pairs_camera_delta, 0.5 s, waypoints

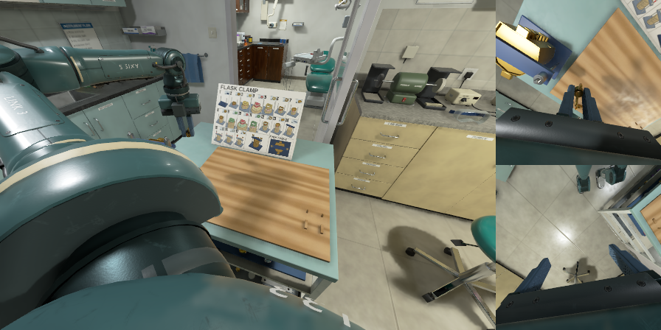R 428 175 87, 0 76 65, -64 -50 59, 110. L -202 -110 590, 0 76 65, 99 -9 10, 16. Base. Head 50 40. Camera 515, 0 -76 -65

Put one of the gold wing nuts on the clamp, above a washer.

R: position x=+0 y=+0 z=+0 | L: position x=-187 y=-44 z=-8 rotation rx=+0.0 ry=-25.1 rz=-20.8 grip=-7 | base forward=+0 left=+0 turn_left=+0.0
